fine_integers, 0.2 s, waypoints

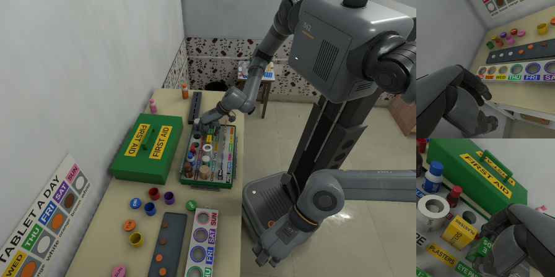R 433 -170 67, 0 2 -100, 91 -41 -1, 34, tips 17 19 124, 26 70 125, 6 70 124, -13 42 57. L 470 405 194, 0 0 -100, -95 -30 0, 29, tips 17 -24 124, 26 -70 125, 6 -69 125, -13 -40 66. Base. Camera 671 551 833, -21 -65 -73, -94 33 -2
43288,-17013,6695,-26282,-16918,-182,3422,1665,1907,12366,2561,7002,12501,560,6957,12438,-1348,4213,5707,46971,40502,19445,25289,-18569,-18,2902,1686,-2401,12354,2560,-6979,12481,560,-6928,12500,-1308,-3988,6619,0,0,0

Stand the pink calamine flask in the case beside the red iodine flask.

43229,-17013,6680,-26374,-16801,-89,4373,1665,1607,12366,2634,7615,12494,560,7484,12442,-1348,4013,6307,46924,40438,19388,25266,-18584,-9,2897,1688,-2280,12352,2584,-6982,12480,560,-6933,12496,-1314,-3979,6618,25,0,0
